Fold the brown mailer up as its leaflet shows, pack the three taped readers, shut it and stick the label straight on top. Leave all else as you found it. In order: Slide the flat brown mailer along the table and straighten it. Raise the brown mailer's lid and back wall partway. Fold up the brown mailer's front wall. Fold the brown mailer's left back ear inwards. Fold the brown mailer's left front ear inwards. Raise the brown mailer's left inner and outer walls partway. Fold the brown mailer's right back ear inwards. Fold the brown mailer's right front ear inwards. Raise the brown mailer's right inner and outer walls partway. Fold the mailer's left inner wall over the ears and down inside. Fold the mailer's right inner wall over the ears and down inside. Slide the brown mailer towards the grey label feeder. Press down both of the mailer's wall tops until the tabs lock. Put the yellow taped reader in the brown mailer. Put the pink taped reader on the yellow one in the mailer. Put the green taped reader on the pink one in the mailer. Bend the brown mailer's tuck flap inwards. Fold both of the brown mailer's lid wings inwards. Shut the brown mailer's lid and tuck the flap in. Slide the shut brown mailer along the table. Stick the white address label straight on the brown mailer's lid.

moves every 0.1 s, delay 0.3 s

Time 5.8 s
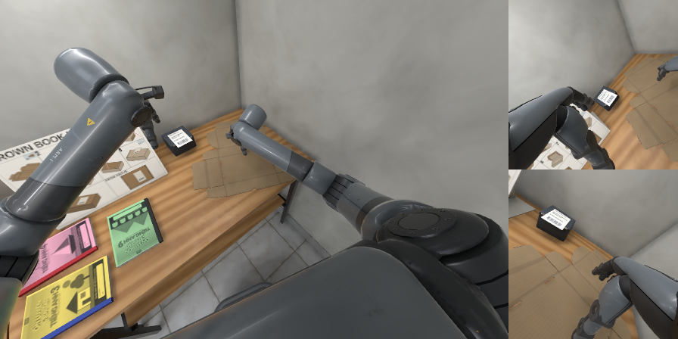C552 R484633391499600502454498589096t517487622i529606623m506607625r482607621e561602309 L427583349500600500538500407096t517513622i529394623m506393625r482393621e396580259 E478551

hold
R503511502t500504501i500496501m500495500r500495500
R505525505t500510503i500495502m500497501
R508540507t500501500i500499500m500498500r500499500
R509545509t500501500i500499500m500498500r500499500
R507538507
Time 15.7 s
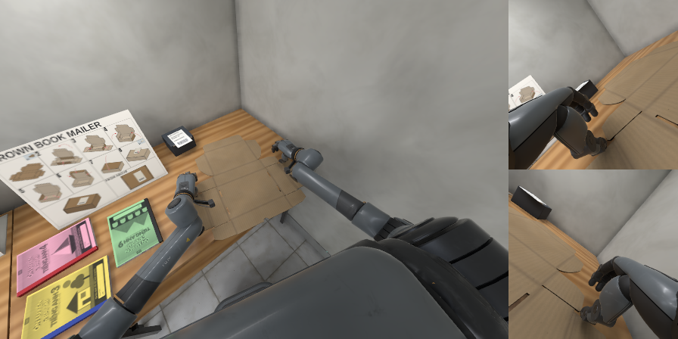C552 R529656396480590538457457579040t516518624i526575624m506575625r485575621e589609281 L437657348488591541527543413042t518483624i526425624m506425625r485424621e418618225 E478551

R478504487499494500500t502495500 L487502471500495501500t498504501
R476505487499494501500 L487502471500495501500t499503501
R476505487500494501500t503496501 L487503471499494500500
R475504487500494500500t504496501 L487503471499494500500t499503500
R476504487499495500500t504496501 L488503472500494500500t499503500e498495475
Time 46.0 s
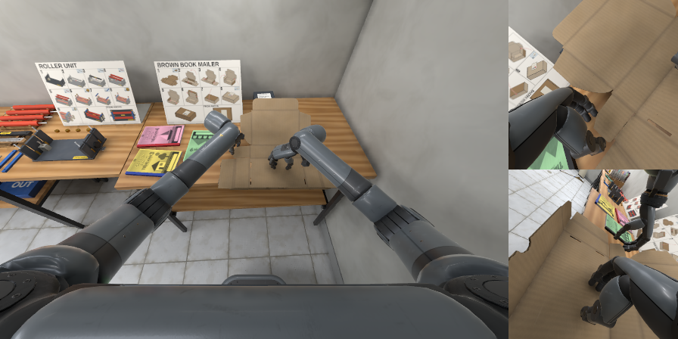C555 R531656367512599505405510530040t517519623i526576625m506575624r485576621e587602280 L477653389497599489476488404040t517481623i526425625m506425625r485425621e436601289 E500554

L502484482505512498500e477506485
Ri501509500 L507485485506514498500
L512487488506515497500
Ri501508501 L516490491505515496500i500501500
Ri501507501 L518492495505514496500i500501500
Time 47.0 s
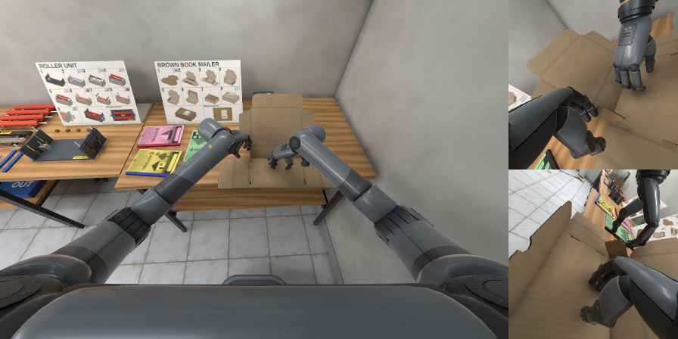C555 R531657367512599505405510530041t517519623i526577625m506575624r485576621e587602280 L489643377504600506439508421039t517481623i526426625m506425625r485425621e425606280 E500554

Ri500504501 L489499502i500499500
L473496503499498501500
Ri500503501 L465495505497493502500
Ri500503501 L471488507497492502500
Ri500503501 L481476509497493502500
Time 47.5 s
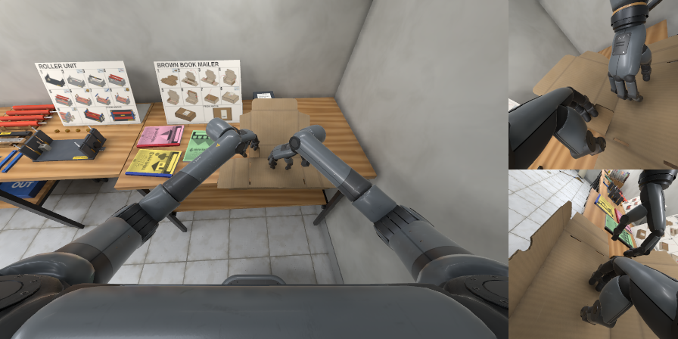C555 R530656367512599505405510530041t517519623i526578625m506575624r485576621e587602280 L493644378505600507437509423039t517481623i526426625m506425625r485425621e428605282 E500554

L492474496500494500500
Ri500502500 L498485472506495497500
L502495454510496494500
L502497450511497493500
L503499450511497494500
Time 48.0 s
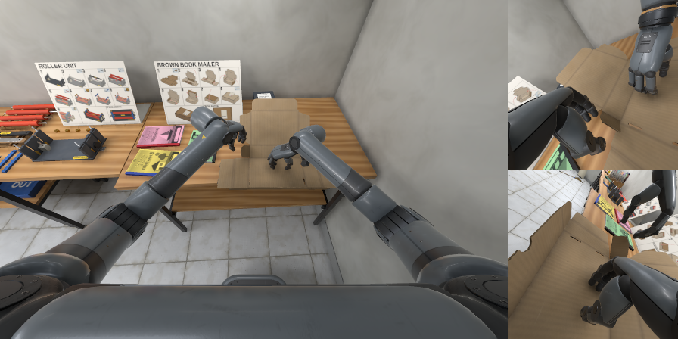C555 R530656366512599505405510530040t517519623i526576625m506575624r485576621e587602280 L482634377503600506447507415040t517481623i526425625m506425625r485425621e422604281 E500554

Ri500501500 L504504450511496494500
L504511450511496493500
Ri500501501 L503518452511496493500
Ri500500501 L502524459511497494500
L503531469509498496500
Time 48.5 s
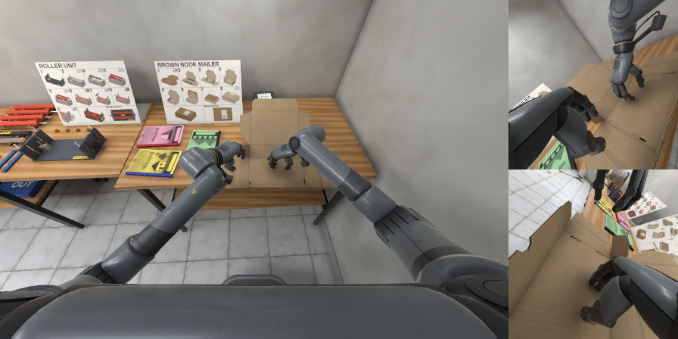C555 R530657366512599505405510530040t517519623i526576625m506575624r485576621e587602280 L484633350514595528455531416040t517481623i526425625m506425625r485425621e416616251 E500554

L503532483505499497500
L502528496
Ri500500501 L499517510
L496503521500500500500
Ri500499500 L498492528
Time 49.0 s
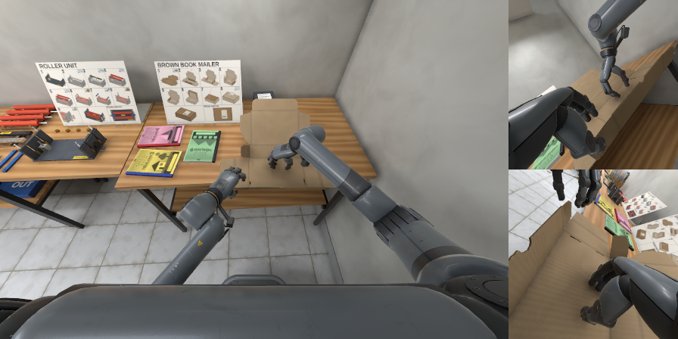C555 R530657367512599505405510531040t517519623i526576625m506575624r485576621e587602280 L485647334520588542462547420040t517481623i526425625m506425625r485425621e423618218 E500554

L505488532
L515488531
L525489527
L532492519
L536495512
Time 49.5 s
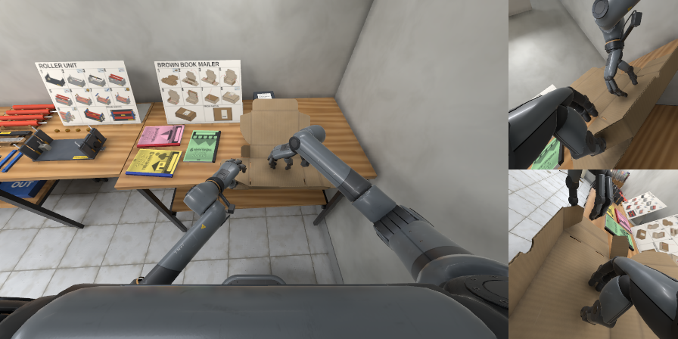C555 R530657367512599505405510530040t517519623i526575625m506575624r485576621e587602280 L486645347520588543462547420041t517483623i526425625m506425625r485425621e423620228 E500554

L534498505t500498501e524504511
L527501499e512502507
L511501498t501498501e499500504
L491499500t501498500e487498501
L475495500e477496497
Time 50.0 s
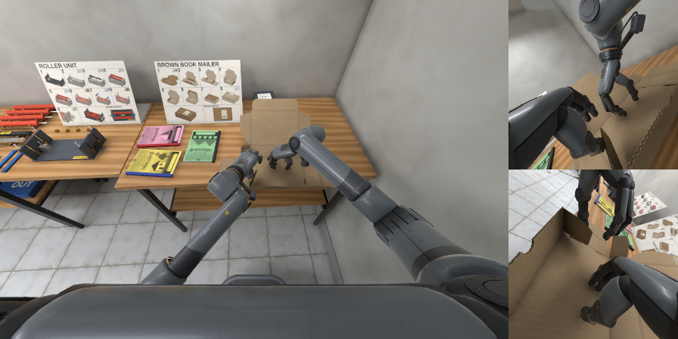C555 R530657366512599505405510530039t517519623i526575625m506575624r485576621e587602280 L503642353520588542462547420041t516482624i526425625m506425625r485425621e435623240 E500554

Ri500501500 L467493496e471494493
L471485494t500501500
L482473494
L483477494502500499500
Ri500502501 L472497492507501497500
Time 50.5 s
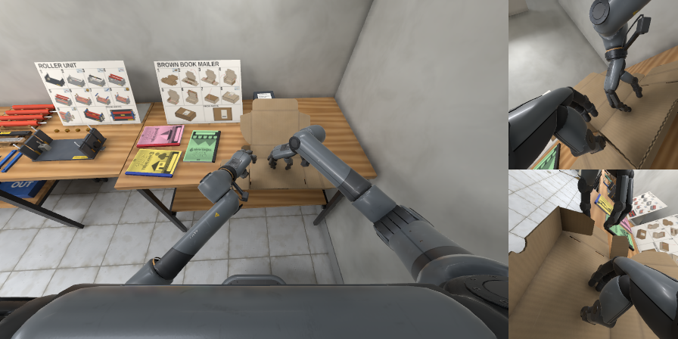C555 R530657366512599505405510530039t517519623i526574624m506575624r485576621e587602280 L494640351520588543462547420038t517480624i526425625m506425625r485425621e428621239 E500554

L462515490511502494500
L460522488512503493500
L467527485513503494500
Ri500502501 L476533483513502494500
Ri500503501 L486534482512502494500
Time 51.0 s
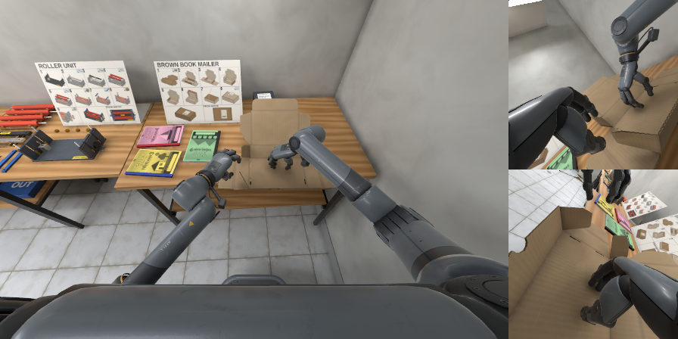C555 R530657367512599505405510530039t517519623i526574624m506575624r485576621e587602280 L479636347527581552464559427039t517481624i526425625m506425625r485424621e416617229 E500554

L494530484509502495500
Ri500503501 L498522490506501497500
L500511497
hold
Ri500504501
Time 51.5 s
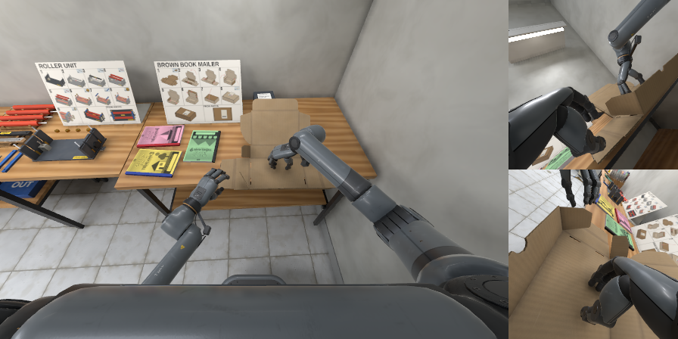C555 R530656367512599505405510530039t517519623i526574625m506575624r485576621e587602280 L470650338537565566468576443039t517481624i526425625m506425625r485425621e420616213 E500554

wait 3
L501500501
Ri500504500
hold
Ri500505500
hold
Ri500504501 L500502501
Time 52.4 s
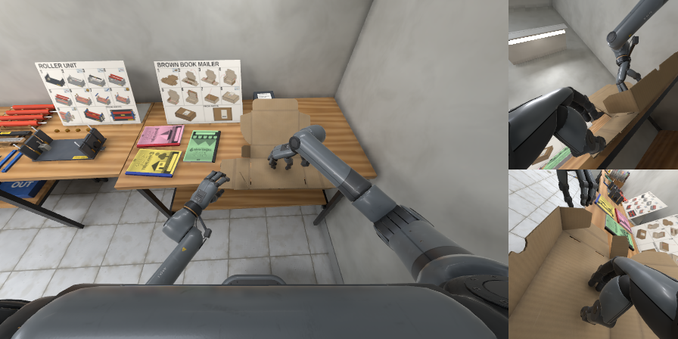C555 R530656366512599505405510530039t517519623i526575624m506575624r485576621e587602280 L470651338537564567468577444039t517481624i526425625m506425625r485425621e421616212 E500554

L500508501
L500514501
L499517501
L499517503
L500511510
L500503518499501500500
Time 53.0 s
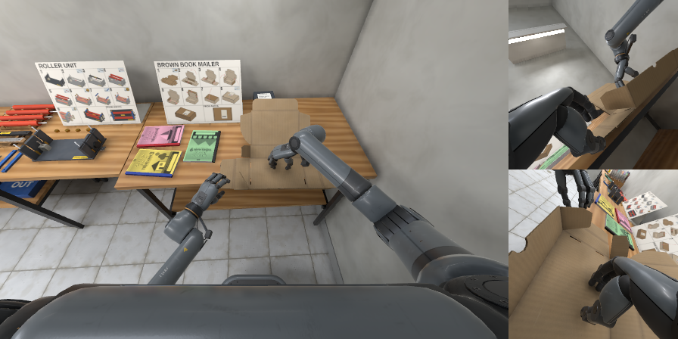C555 R530656367512599505405510530040t517519623i526575624m506575624r485576621e587602280 L470655338537564567469577444039t517481624i526425625m506425625r485425621e422616213 E500554

Ri500504501 L500496522
L500491522499502500500
L501480516498506501500
L504469511496509503500t500500499
L511462508494511505500t500500499
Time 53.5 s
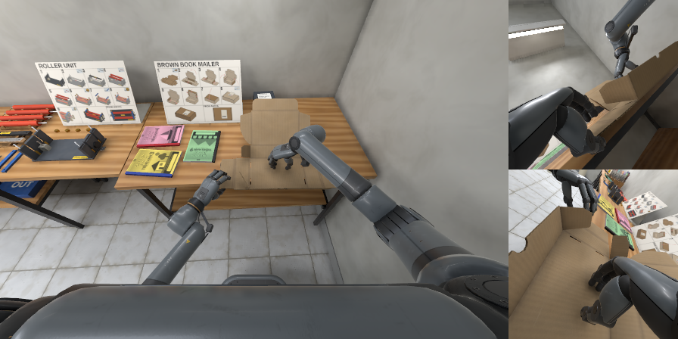C555 R530656366512599505405510530039t517519623i526575624m506575624r485576621e587602280 L469658345538564566468576444040t517481624i526425625m506425625r485425621e422618219 E500554

L518460507492513506500
L526463505491514507500
L532468504490514509500t500498500
L537474503490514510500
L540480502491514510500
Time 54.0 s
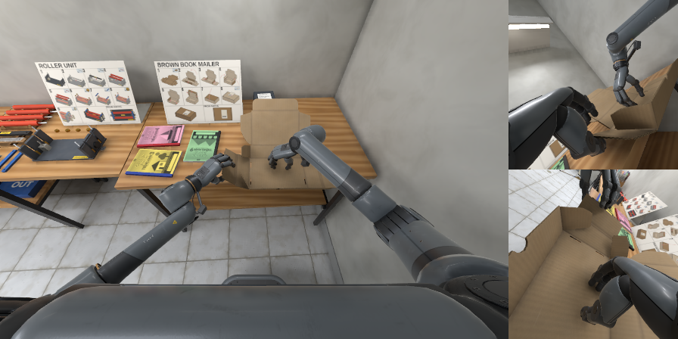C555 R531656367512599505405510530039t517519623i526575625m506575624r485576621e587602280 L476640349544574551451567444042t517483623i526425625m506425625r485425621e401609235 E500554

L544486502492514510500t501497500
L545492501493514510500
L538497501494511509500t501496500
Ri500505501 L527501501496508507500
L505500501499502501500
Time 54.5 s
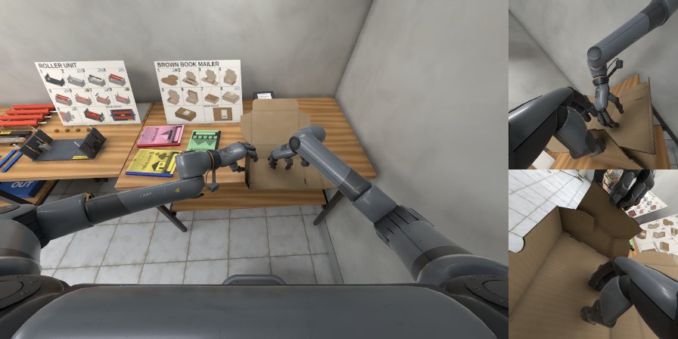C555 R531656366512599505405510530039t517519623i526575625m506575624r485576621e587602280 L497629349539588527427547450041t516483623i526425625m506425625r485425621e390582271 E500554

L482499501503495495500
L464499501505490491500t501497500
Ri500504501 L454499501506487490500
L450498503506485493500t501499500
L453495504504484496500t501500500
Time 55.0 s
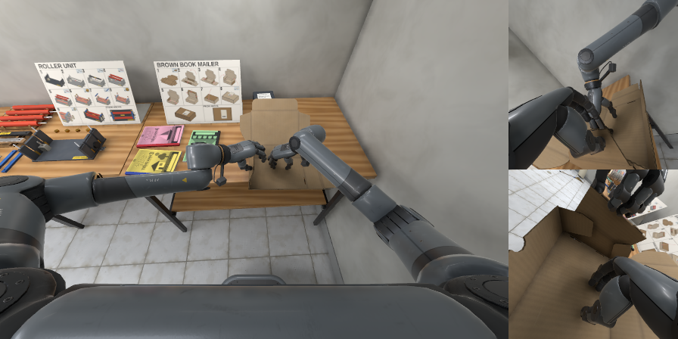C555 R530656366512599505405510530040t517519623i526575625m506575624r485576621e587602280 L499629349537590524424544452038t517480623i526425625m506425625r485424621e393574282 E500554

L462490505499484501500t501501500
R502507499 L475487507494485506500t500502500
R502497499 L492488510490490509500t499502500
R503485499499501498500i500505501 L505492510487496511500
R505472502499508499500i500501500 L513495509486500513500
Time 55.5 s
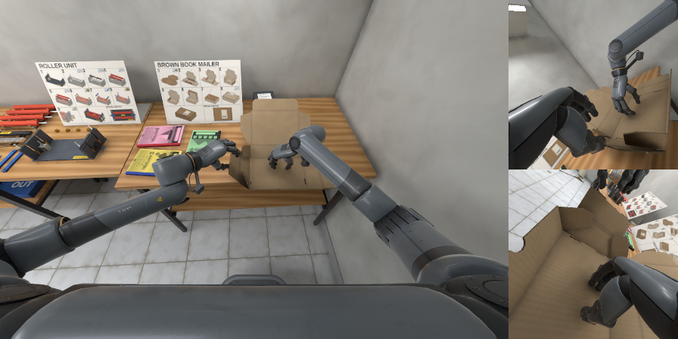C555 R531656367512599505405510530039t517519623i526575625m506575624r485576621e587602280 L477625350534586537443550436038t518480624i526425625m506425625r485425621e385586256 E500554

R508465503499514500500i500497499 L516496508486502513500
R516468505499517501500i500496499 L520498507487504512500
R525475508499517501500 L523501508489507512500
R532481511498517501500 L526504510491511512500
R536484514498517501500 L527507511494514510500
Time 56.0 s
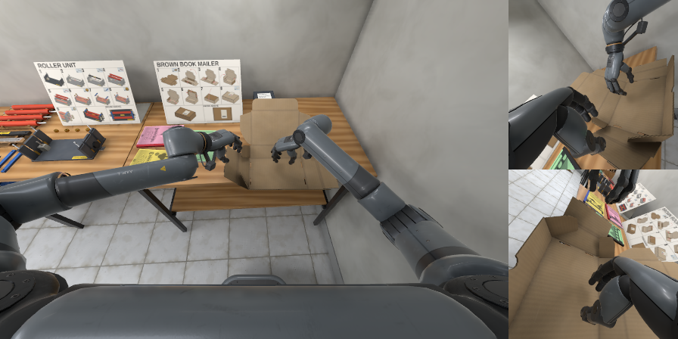C555 R534644367513599502411511543041t517519623i526577625m506575624r485576621e590601279 L480622354513598516438520424040t517481624i526425625m506425625r485425621e386570273 E500554

R538486514499517500500 L527510510497516508500
R538487514499517500500 L526512509499517506500
R536492516499517501500 L525513508499517505500
R533498519499517501500 L525513508500518505500
R530507523498517500500 L525514509500518505500
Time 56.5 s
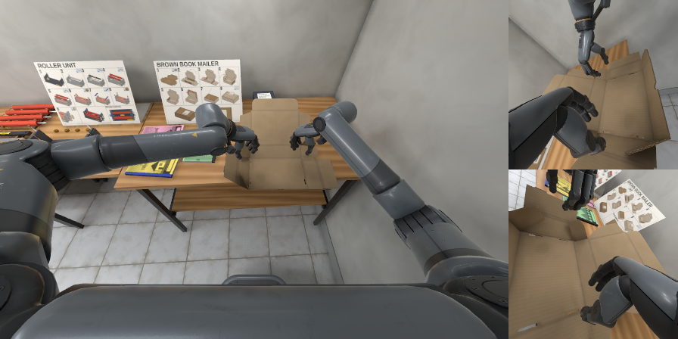C555 R552635373511599495429512570040t517519623i526575625m506575624r485576621e595598278 L494626359496600503420498441040t517481624i526425625m506425625r485424621e401564293 E500554

R528513526499517500500 L525517509500517505500
R526517528499517500500 L526528506500513503500
R524519528499517500500 L526538503500508502500
R520517524500514500500 L521541501
R515513519500511500500 L515538500501501500500e522517500
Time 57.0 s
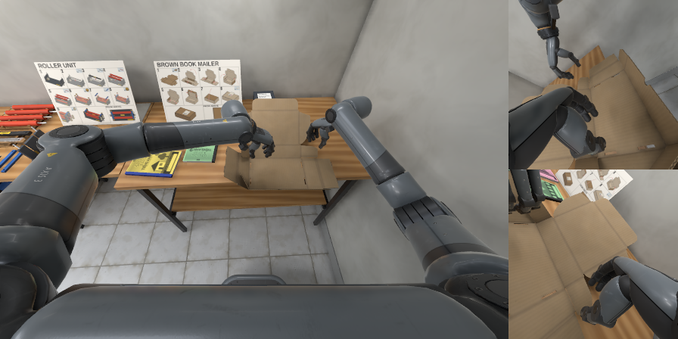C555 R569637385507599489455513588040t517519623i526575625m506575624r485576621e594595282 L507635364488599504405489469040t517481624i526425625m506425625r485424621e418565304 E500554

R508507510500506500500 L508531500e515513499
L503524500
L500517499
L500512499
R500500500 L498509499
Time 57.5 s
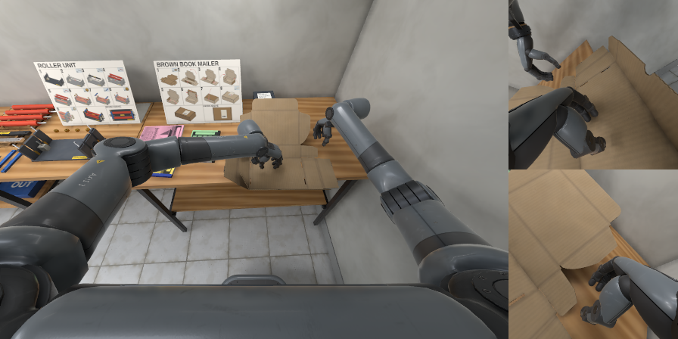C555 R577644394503599486473515595040t517519623i526575625m506575624r485576621e588591289 L516654365486599505404488474040t517481624i526425625m506425625r485424621e433574305 E500554

Li500497501
hold
Li500496501
Li500495501
Li500494501
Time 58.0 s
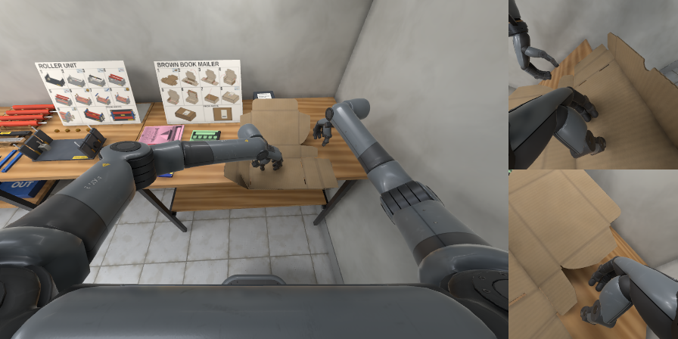C555 R577643395504599486473514595040t517519623i526575625m506575624r485576621e588592290 L517657365488599506404490474038t517481624i526428624m506425625r485425621e434576306 E500554

R500501502
R500502503 Li501494502
Li501493502
hold
hold
Li501492501
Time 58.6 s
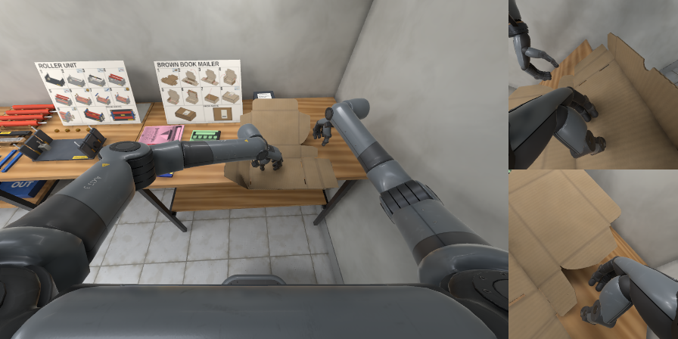C555 R577643395504599486473514595040t517519623i526575625m506575624r485576621e588591290 L517657365488599506404490474039t517481624i526427624m506425625r485424621e434576306 E500554

R500504500
R499509497 Li501491501
R498516494
R497521492 Li501491501
R497522492 Li501491501
R497519493 Li501490501
R498510490502498501500
